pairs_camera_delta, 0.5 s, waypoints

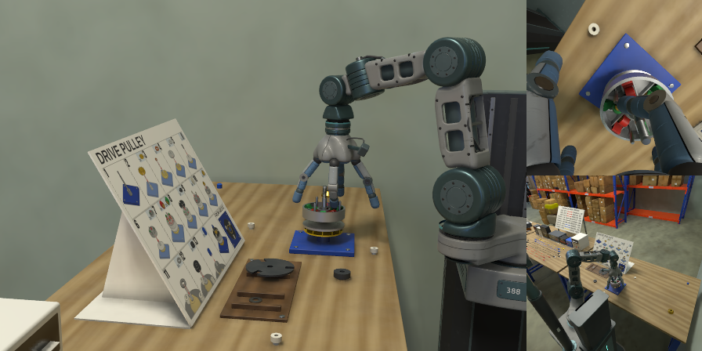R 174 57 1489, -1 98 20, -97 -6 23, 160, tips 0 -94 158, 18 0 158, 0 94 157, -93 0 157. Base. Camera 473, 1 -98 -21

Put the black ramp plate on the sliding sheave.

position x=+0 y=+6 z=+3 rotation rx=+0.1 ry=+0.0 rz=+0.0 index index_x=+0 index_y=+0 index_z=+0 middle middle_x=+0 middle_y=+0 middle_z=+0 ring ring_x=+0 ring_y=+0 ring_z=+0 | base forward=+0 left=+0 turn_left=+0.0
